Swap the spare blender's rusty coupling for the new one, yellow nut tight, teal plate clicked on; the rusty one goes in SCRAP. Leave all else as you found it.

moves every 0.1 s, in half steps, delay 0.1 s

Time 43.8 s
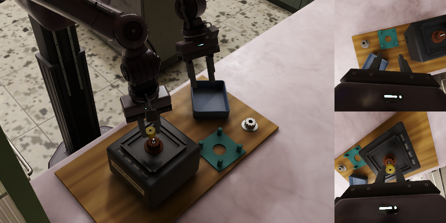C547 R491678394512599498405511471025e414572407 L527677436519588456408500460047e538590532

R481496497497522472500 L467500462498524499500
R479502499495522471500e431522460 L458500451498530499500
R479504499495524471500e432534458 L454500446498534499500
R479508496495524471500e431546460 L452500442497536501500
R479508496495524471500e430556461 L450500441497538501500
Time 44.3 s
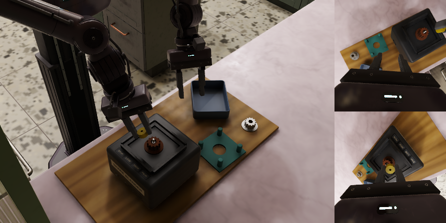C547 R486679393538592488407537491025e394578397 L516677422506587451401500487047e537591522

R479506496494524472500e432564465 L452500442497538501500
R479504496494522472500e432566472 L451500444497538501500
R479506496495522471500e442556483 L450500446497538501500
R479506496495524471500e451542492 L452498445497538501500
R478506497494524472500e449546493 L454500446497536501500
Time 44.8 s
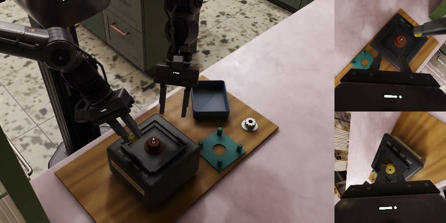C547 R480681391557578473421560509025e375593391 L503677406488586451403500524047e532592508

R479504499496522473500e450552496 L456504450497534501500
R483502496496518476500e458548499 L460504455497532501500
R485502497497516479500e468536501 L466504464497526501500
R488500500495512485500e482516502 L479504477497518501500
R493500503497508491500e492508502 L489502491500510500500
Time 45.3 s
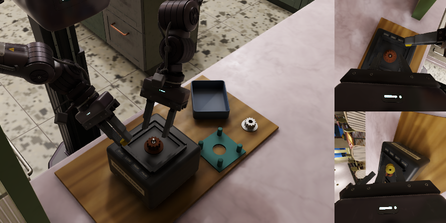C547 R476682389565565461436575519025e365602391 L493679394475585454412500548047e527594498

R498498503 L496500499500504500500
hold
hold
R501498503
hold
hold
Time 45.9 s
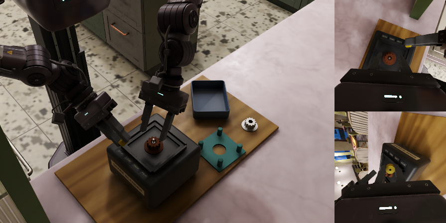C547 R475682389566563459439577519025e363604391 L492679393474585455414500551047e525595496

L501498506
hold
hold
hold
R501502503 L501506503
R501506503 L501514503
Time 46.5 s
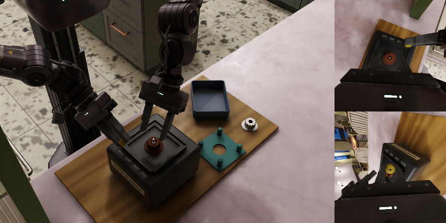C547 R475682389566563459439577519025e364604391 L493679393474585455414500551047e525595496

R501508503 L501524503
R501508503 L501532503
R499508504 L501536506
R499506504 L501532506
R499506504 L499522504
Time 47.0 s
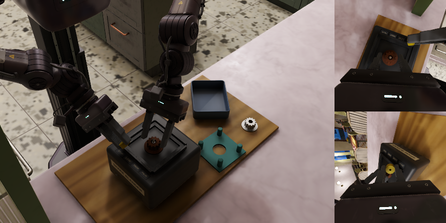C547 R475685389566563459439577519025e364604391 L493688393474586455414500551047e525599494

R501506503 L498512503
L501504503
hold
hold
L501500503500500500460
L501498503500500500460
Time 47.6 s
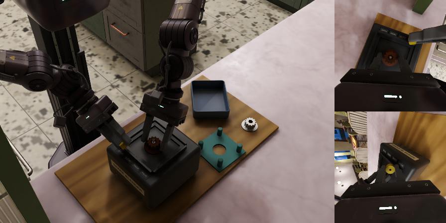C547 R475685389566563459439577519025e365605390 L493690393474585455414500551047e525601494

L501498503500500500460
hold
L499498504500500500460
L501498503500500500465
R499506504
R499510504 L501496503
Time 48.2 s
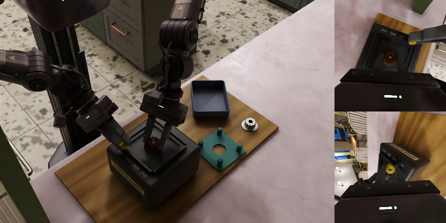C547 R475685389566563459439577519025e365605390 L493690393474586455414500551034e525601494

R498516503 L501492503
R498518503 L501484503
R498520503 L501476503
L501468503
L501462503
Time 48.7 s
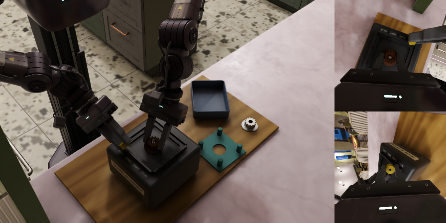C547 R475685389567562459440578519025e364605390 L493690393474586456414500551034e525600494

R498516503 L501456503
R498512503 L501450503
R498506503 L501452503
R498500503 L499474504
L500488500
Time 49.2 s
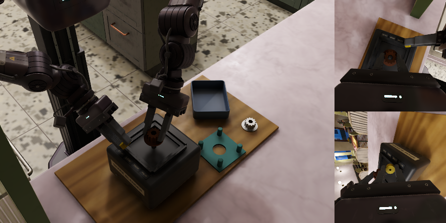C547 R476685390567562459440577519025e365605390 L493681394474586455414500551034e526596496

R499500502
hold
hold
R497498501499500502500 L502496508
R491496499499500504500 L504492512499496502500
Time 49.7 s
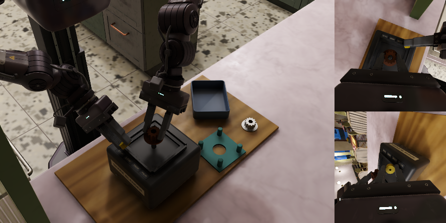C547 R475685389566563459439577519025e364605390 L493679393474586456414500551034e526595496

R483492494502500508500e488498504 L510484518499492502500
R474488485504500512500e480502506 L517480528498488499500
R459486478504500519500e476500508 L527478544498482499500
R446484469504502524500e477490509 L535482556500474500500e524484551
R438484464505502529500 L543492569502468501500e525488557
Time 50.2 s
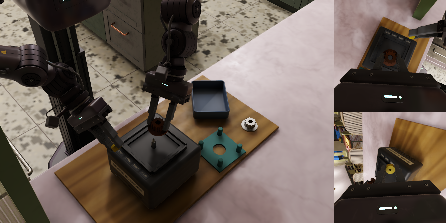C547 R469683385560570461431570521025e359605392 L497676399478585452409500542034e529593503

R432486461505502532500 L547504574500466500500
R435488460506502530500 L549516575500464500500
R440490463506502528500 L549526575500464500500
R450490470504502524500 L549532575500462500500
R461492479502502518500 L549538575500462500500
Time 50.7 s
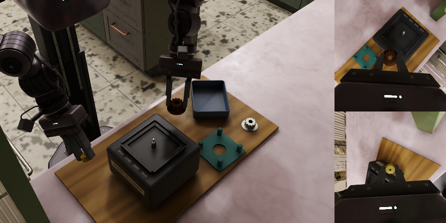C547 R452680375538585464416548525025e353602395 L509678418494585448401500511034e537592521

R476494489501500513500 L549540575500464500500e512516548
R489498495 L548544577500462500500
R496498499501500503500 L547544574500462500500
L546546573502462501500
L546546573500464500500
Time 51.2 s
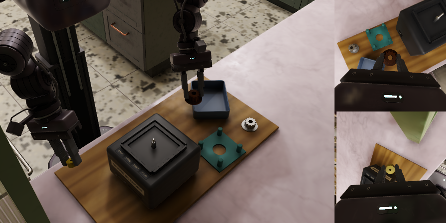C547 R446679371529589466411539526025e353601395 L524691440515585450404499471034e541600539

L546546573501464498500e504542548
L541544569500466500500
L536540562500470500500e501538539
L528532549500476500500e498532532
L521524538500482500500e500520519
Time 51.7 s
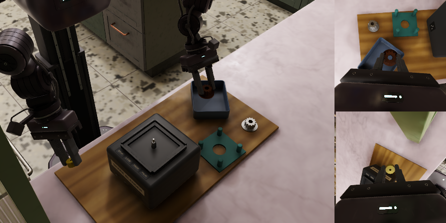C547 R446679371529589466411539526025e353601395 L535702457529585456417499444034e541608550

Re507494497 L512516522500488500500e501514506
L505506510501494498500e498506499
L501502506
hold
hold
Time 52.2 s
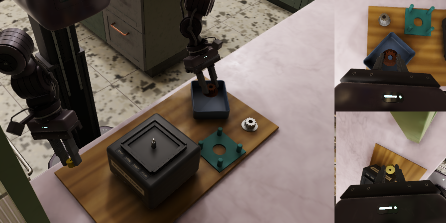C547 R446679371529589466411538526025e354600395 L538707462533585460423500436034e541612554

hold
hold
hold
R501498503 L500498500
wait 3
L497506501
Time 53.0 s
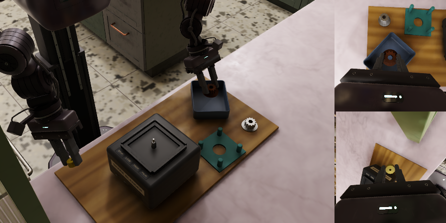C547 R446679371529589466411539526025e354600395 L538706462533585460423500437034e541612554

L499516502
L499530502
L498540503
L498542503
L498538503497500501500e499526497
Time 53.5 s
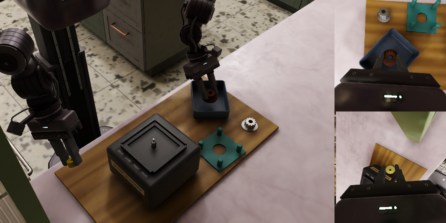C547 R446679371529589466411539526025e354600395 L538715462533585460423500437034e541615551

L499526502e497526501
L499514502500500500513
hold
hold
hold
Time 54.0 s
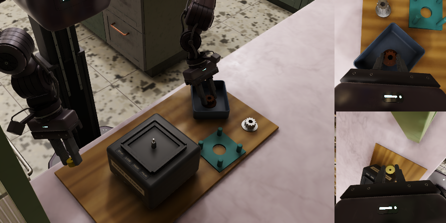C547 R446679371529589466412539526025e354600395 L538719462533585460423500436045e541618551

hold
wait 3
L499494502
L499486502
L502470501
L507458497
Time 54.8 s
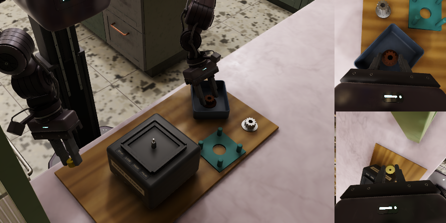C547 R446679371529589466411539526025e354600395 L538717462533585460423500436047e541617552

L514446490
L526440481
L540448471
L554466461
L566490450e506490454
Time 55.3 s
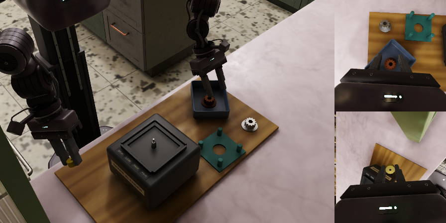C547 R446679371529589466411539526025e354600395 L544704458533585459423500436047e541613553

L575508444
L572518444
L566524450500500500500
L554522461
L539516473
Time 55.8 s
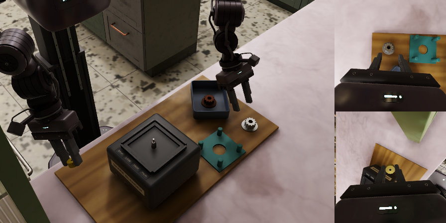C547 R446679371529589466411539526025e354600395 L565707441533586460423500436047e542615537

L523510484
L512504493
hold
L501500503
hold
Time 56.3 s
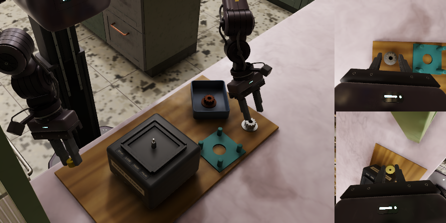C547 R446679371529589466411539526025e354600395 L570710438533585460423500436047e542616534

hold
L499504502500496500500
L497508501500492500500
L494518501500490500500
L494528501500486500500
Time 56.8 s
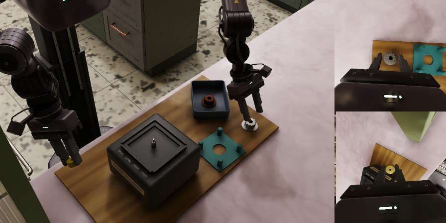C547 R446679371529589466411539526025e354600395 L570711438534585461425500433047e542617532

L497534501500486500500
L497534501500488500500e494518470
L497524501500492500500e495512475
L498514503500496500500e497508486
L499506504
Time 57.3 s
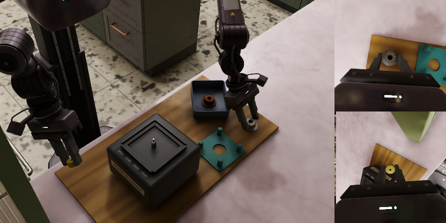C547 R446679371529589466411539526025e354600395 L569719437538586465432500426047e541620527

hold
L498500503
L498500503500500500460
L499498502500500500460
L499498502500500500460
L499498502500500500460
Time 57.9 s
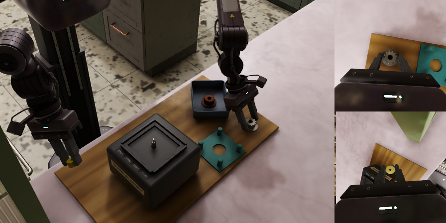C547 R446679371529589466411539526025e354600395 L569720438538586465433500426035e541621527

hold
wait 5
L499494502
L499488502
L494472501498502499500
L489458498498504499500
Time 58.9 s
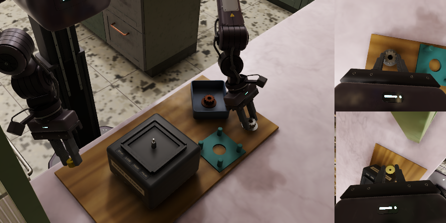C547 R446679371529589466411539526025e354600395 L569719437538586466433500426034e541620527

L481442492500504500500
L473430487500506500500
R499498502 L462424478500508500500
L451426473502508501500
L438430467502508501500e494468470
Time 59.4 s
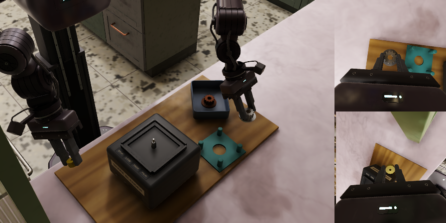C547 R446679371529589466411539526025e354600395 L562701433536585463428500430034e541612529

L431436462500508500500e492470461
L426444459500508500500e489476455
L423448457500510500500e486478448
L420452458500510500500
L419458456500508500500
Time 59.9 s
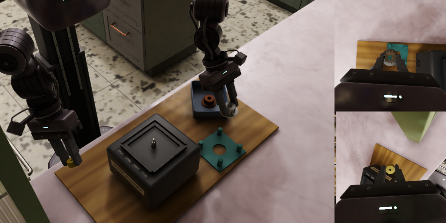C547 R446679371529589466411539526025e354600395 L542685422533586460423500436034e538605517

L417466455500508500500
L415472454500510500500
L414478453500510500500
L414482453500508500500
L414490453499508502500e456490433
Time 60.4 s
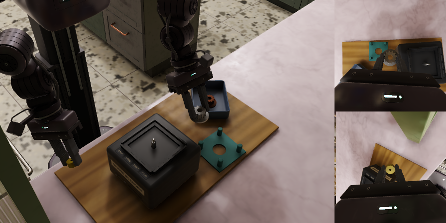C547 R446679371529589466411539526025e354600395 L519678408529586458418500443034e530602500

L415496454497508501500e453496436
L422502459498508499500
L432506465500508500500
L448508473
L463508483499504502500
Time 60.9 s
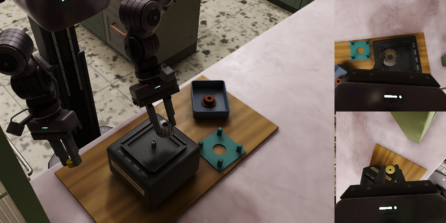C547 R446679371529589466412539526025e354600395 L499678397527586456414500449034e521602488

L479506491
L489502498
hold
L499498502
hold
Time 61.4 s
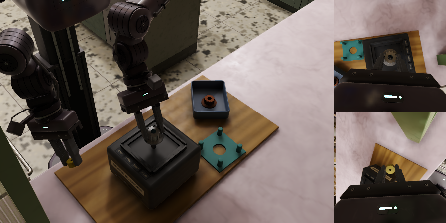C547 R446679371529589466411539526025e354600395 L494680393525586455413499450034e517603484

hold
hold
hold
L501498506
L500498507
hold
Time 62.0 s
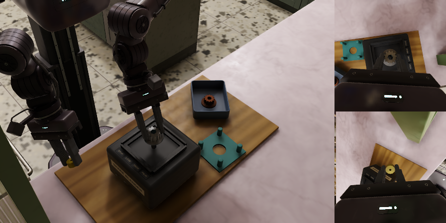C547 R446679371529589466412539526025e354600395 L494680393525586455413499450034e517603484

hold
hold
L502506504
L502514504
L502522504
L501528503499500497500
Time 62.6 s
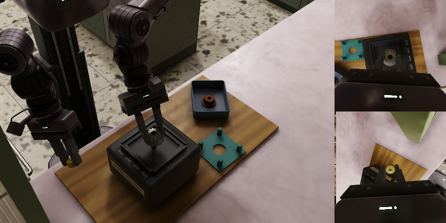C547 R446679371529589466412539526025e354600395 L494682393525586455413499450034e517604484

L499532504
L498530503
L502522504500500500500
L502516504
hold
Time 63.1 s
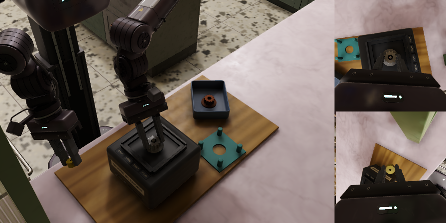C547 R446679371529589466412539526025e354600395 L494690393526586455413500450034e517608483

L501500503
hold
hold
L501498503500500500513
hold
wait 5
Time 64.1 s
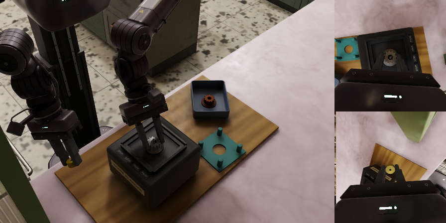C547 R446679371529589466411539526025e354600395 L494690393526586456413500450034e517609483

hold
L499500504
hold
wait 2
L499496504
L499492504
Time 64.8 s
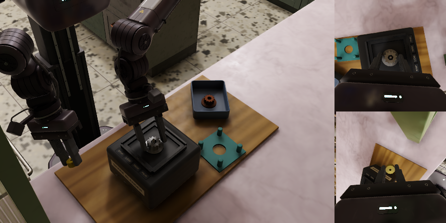C547 R446679371529589466412539526025e354600395 L494690393526586456413500450047e517609483

L501478503
L502462504
L505446508500498500500
L510430511500496500500
L519420515500494500540
